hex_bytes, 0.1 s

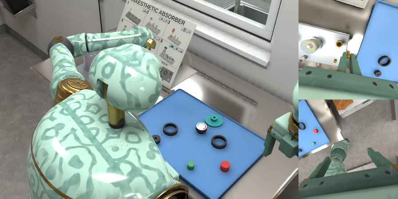R 310 632 491, 0 100 0, 55 0 -84, 110. L -32 883 1119, 0 100 -1, 70 -1 -71, 10. Base. Camera 993, 0 66 75, 100 0 0

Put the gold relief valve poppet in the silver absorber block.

80080080080080080000082C79283D800800800FFF800800800
